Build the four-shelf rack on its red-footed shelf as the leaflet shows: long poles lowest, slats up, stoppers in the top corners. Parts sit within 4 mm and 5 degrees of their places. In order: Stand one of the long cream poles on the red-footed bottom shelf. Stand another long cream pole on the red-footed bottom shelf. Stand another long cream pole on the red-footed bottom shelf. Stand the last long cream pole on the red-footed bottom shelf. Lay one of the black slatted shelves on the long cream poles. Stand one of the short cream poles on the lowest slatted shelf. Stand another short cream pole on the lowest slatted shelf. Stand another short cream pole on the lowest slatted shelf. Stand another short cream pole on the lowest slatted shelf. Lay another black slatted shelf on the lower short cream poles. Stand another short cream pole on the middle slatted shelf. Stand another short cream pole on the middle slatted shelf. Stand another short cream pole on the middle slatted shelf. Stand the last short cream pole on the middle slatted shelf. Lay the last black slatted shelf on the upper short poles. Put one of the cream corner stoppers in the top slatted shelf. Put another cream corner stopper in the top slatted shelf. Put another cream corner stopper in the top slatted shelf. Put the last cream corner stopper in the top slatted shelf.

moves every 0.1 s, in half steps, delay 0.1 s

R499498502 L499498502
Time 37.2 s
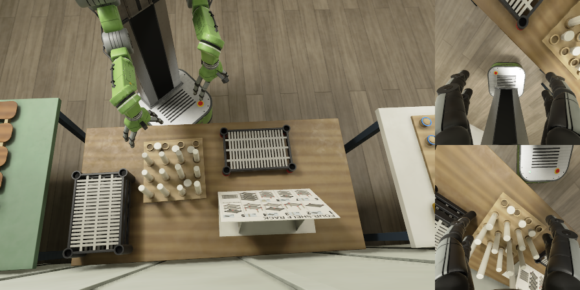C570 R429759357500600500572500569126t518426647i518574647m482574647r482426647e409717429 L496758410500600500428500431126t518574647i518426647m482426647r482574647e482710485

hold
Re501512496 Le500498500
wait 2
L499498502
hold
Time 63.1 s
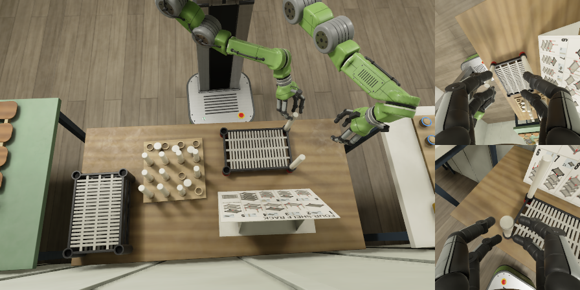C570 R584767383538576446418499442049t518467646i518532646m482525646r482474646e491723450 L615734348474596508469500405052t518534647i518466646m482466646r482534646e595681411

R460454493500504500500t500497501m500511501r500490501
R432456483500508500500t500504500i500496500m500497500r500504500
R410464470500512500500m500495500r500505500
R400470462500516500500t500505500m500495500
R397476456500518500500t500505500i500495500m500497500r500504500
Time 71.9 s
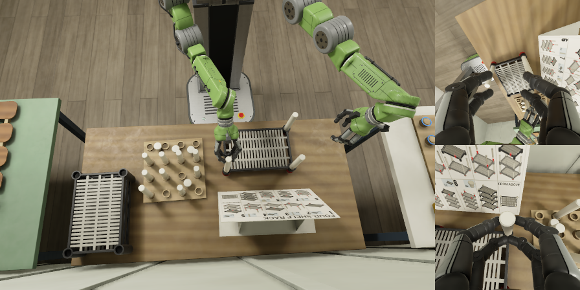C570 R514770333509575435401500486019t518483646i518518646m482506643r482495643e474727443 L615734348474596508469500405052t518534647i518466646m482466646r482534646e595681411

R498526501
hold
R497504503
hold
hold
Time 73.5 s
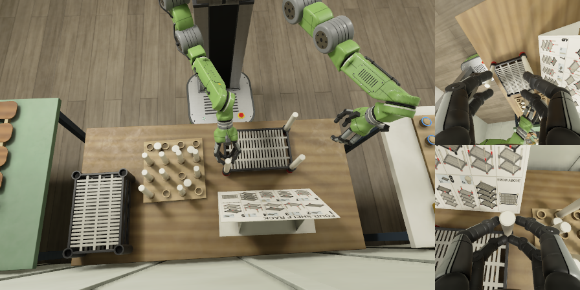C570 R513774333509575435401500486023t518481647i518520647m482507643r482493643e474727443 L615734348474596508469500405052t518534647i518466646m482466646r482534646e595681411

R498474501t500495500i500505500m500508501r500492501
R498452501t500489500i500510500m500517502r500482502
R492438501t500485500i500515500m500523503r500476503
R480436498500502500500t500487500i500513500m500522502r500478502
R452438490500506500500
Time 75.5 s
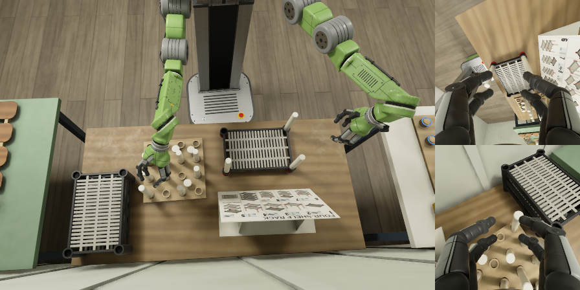C570 R436762307470576442412500547039t518473646i518528647m482528646r482472646e460719420 L615734348474596508469500405052t518534647i518466646m482466646r482534646e595681411

R474512494
hold
hold
L500498504
hold
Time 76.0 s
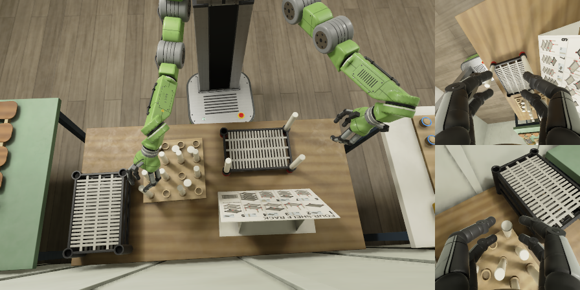C570 R431765305469576442412500547039t518473646i518528647m482528646r482472646e459718418 L615734348474596508469500405052t518534647i518466646m482466646r482534646e595681411

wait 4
R501498502
hold
hold
R499498503
R499504503t500501500i500499500m500499500r500501500
R499516503t500507498i500488497m500488497r500511497
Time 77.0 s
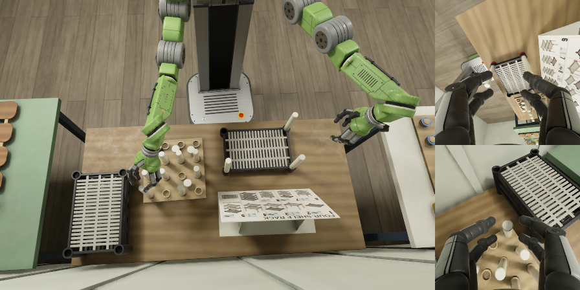C570 R431765305469576442412500547039t518473646i518528647m482528646r482472646e459718418 L615734348474596508469500405052t518534647i518466646m482466646r482534646e595681411

R499532503t500501500i500498500m500498500r500502500
R499546503t500505499i500493498m500493498r500507498
R501546502t500514496i500481494m500481494r500519494
R502534504t500501500i500497500m500497500r500502500
R502520504t500496501i500506502m500506502r500494502
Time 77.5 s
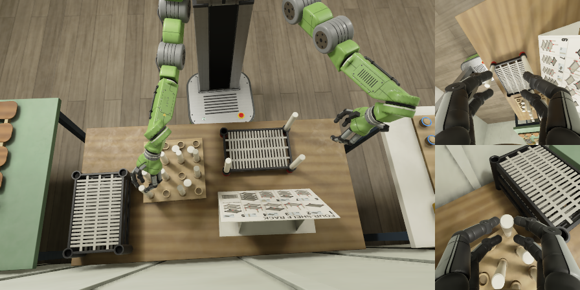C570 R431774305469576442412500547020t519481645i518517644m482514643r482486643e459720418 L615734348474596508469500405052t518534647i518466646m482466646r482534646e595681411

R500518506t500494502i500509503r500488504
R498508501t500497501i500504501m500500502r500500502
Rt500498501m500497501r500503501
Ri500499500
R499496503m500495500r500505500
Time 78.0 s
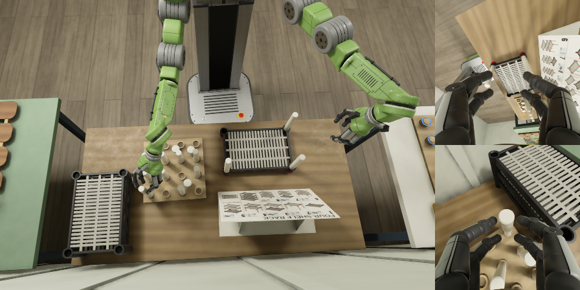C570 R431777305469576442412500547033t519475647i518523646m482519647r482481647e459720418 L615734348474596508469500405052t518534647i518466646m482466646r482534646e595681411

Rt500506498i500493498m500492497r500508497
Rt500519493i500474489m500475488r500525488
Rt500504500i500496500m500499500r500502500
Rt500499501i500501501m500503502r500497502
Rt500512496i500484494m500489496r500511496
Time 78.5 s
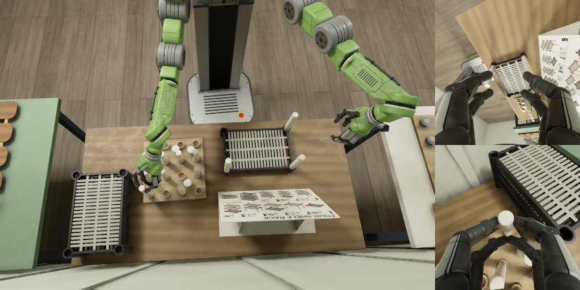C570 R431777305469576442412500547023t519479646i518518646m482510644r482490644e459720418 L615734348474596508469500405052t518534647i518466646m482466646r482534646e595681411

R499482503t500525488i500466481m500470481r500529481
R499460503t500530484i500459474m500463473r500536474
R501448502i500461475m500468476r500532477
R506450504t500530484i500460475m500467476r500533477
R524448512500498500500
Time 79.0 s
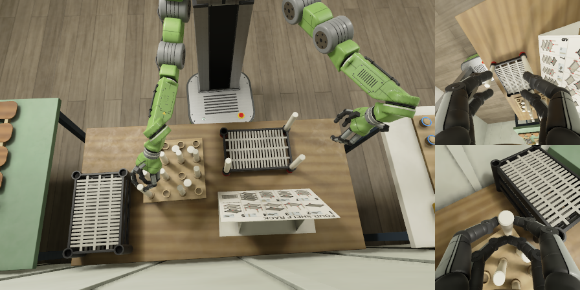C570 R432768305469576442412500547018t519482645i518515644m482505642r482495642e459719419 L615734348474596508469500405052t518534647i518466646m482466646r482534646e595681411

R543442519501496502500
R562436528501492502500
R574432536500486500500
R581436544500482500500
R584442550500480500500
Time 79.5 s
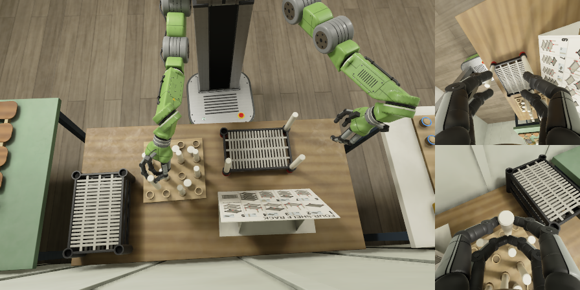C570 R446753311473575440408500540018t519482645i518515644m482505642r482495642e463719425 L615734348474596508469500405052t518534647i518466646m482466646r482534646e595681411

R583450554502480499500
R583456559502478499500
R583464565502474499500
R583472569502474499500
R583482574502474499500e505498559 Le501502497
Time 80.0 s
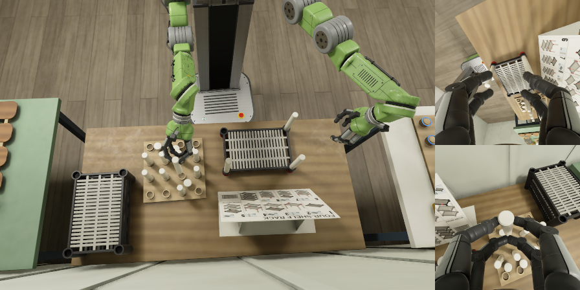C570 R470741328487575436402499519018t519482645i518515644m482505642r482495642e468720440 L615734348474596509469500405052t518534647i518466646m482466646r482534646e595681411

R582490576500472500500
R577502581499472498500
R573512582502472499500
R570522586502474499500
R566530585502474499500
